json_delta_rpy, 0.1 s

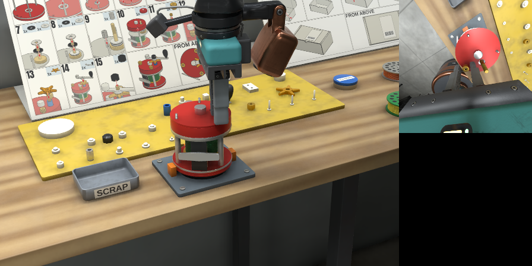R 545 300 117, 0 0 -100, 81 -58 0, 23. Base. Camera -62 898 515, 66 -60 -45, -69 -73 -3

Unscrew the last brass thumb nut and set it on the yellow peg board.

{"arm": {"position": {"x": -0.2, "y": 0.1, "z": -0.6}, "grip": 0.06}}
